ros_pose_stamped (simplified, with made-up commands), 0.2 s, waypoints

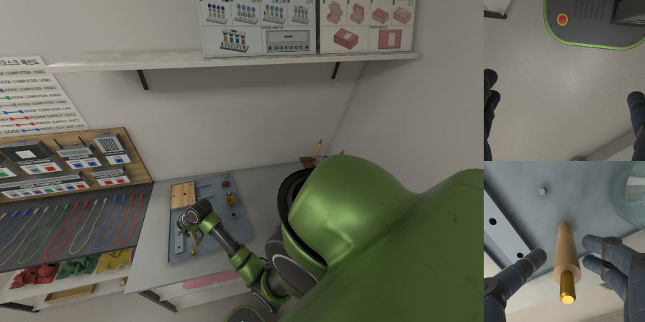R 490 -157 854, 0 0 -100, -81 -59 0, 36, tips 0 -27 146, 12 26 147, -12 26 147. L 74 221 742, 13 0 -99, -99 0 -13, 126, tips 0 75 145, 12 -74 147, -12 -74 147. Base. Head -47 41. Camera 88 -62 1616, 52 -55 -65, -73 -68 0
right_pose: {position: {x: 0.4905, y: -0.1574, z: 0.8540}, orientation: {x: 0.892, y: -0.452, z: 0.000, w: 0.001}}
right_gripper: {position: 0.0358}
right_thumb: {thumb_x: 0.0000, thumb_y: -0.0269, thumb_z: 0.1458}
right_index: {index_x: 0.0115, index_y: 0.0260, index_z: 0.1466}
right_middle: {middle_x: -0.0115, middle_y: 0.0261, middle_z: 0.1467}
left_pose: {position: {x: 0.0737, y: 0.2209, z: 0.7422}, orientation: {x: -0.704, y: 0.707, z: -0.044, w: 0.045}}
left_gripper: {position: 0.1261}
left_thumb: {thumb_x: 0.0000, thumb_y: 0.0752, thumb_z: 0.1454}
left_index: {index_x: 0.0115, index_y: -0.0741, index_z: 0.1465}
left_middle: {middle_x: -0.0115, middle_y: -0.0741, middle_z: 0.1465}
base: {forward: 0.0000, left: 0.0000, turn_left: 0.000}
head: {pan: -0.817, tilt: 0.710}

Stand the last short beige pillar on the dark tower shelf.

right_pose: {position: {x: 0.4903, y: -0.1574, z: 0.8540}, orientation: {x: 0.892, y: -0.452, z: 0.000, w: 0.001}}
right_gripper: {position: 0.0258}
right_thumb: {thumb_x: 0.0000, thumb_y: -0.0179, thumb_z: 0.1458}
right_index: {index_x: 0.0115, index_y: 0.0180, index_z: 0.1466}
right_middle: {middle_x: -0.0115, middle_y: 0.0181, middle_z: 0.1467}
left_pose: {position: {x: 0.0739, y: 0.2210, z: 0.7421}, orientation: {x: -0.704, y: 0.707, z: -0.044, w: 0.044}}
base: {forward: -0.0001, left: 0.0002, turn_left: 0.000}
